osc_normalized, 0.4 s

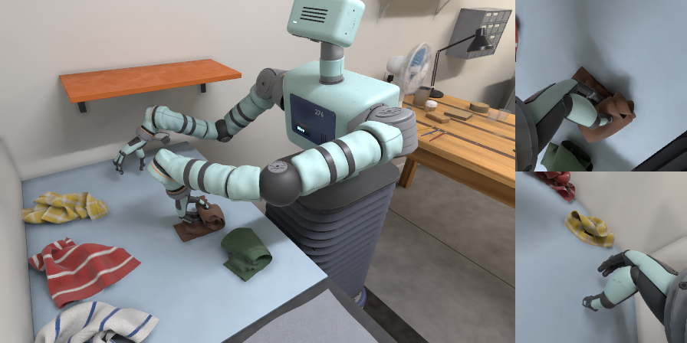R 564 -380 841, 14 0 -99, 99 0 14, 53, tips 12 7 104, 18 72 105, 3 72 105. L 451 -54 838, -82 3 -57, -57 1 82, 10, tips 12 -28 105, 18 -50 105, 3 -50 105. Base. Camera 727 594 1414, -49 -69 -53, -83 56 3

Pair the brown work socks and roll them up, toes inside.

[0.000, 0.000, 0.000, 0.000, 0.000, 0.000, -0.31, 0.000, 0.000, 0.000, 0.000, 0.000, 0.000, 0.000, 0.000, 0.000, 0.016, 0.000, 0.018, 0.000, 0.000, 0.000, 0.27, -0.006, 0.092, 0.001, 0.000, -0.087, 0.000, -0.005, -0.069, -0.001, 0.000, 0.000, 0.000]
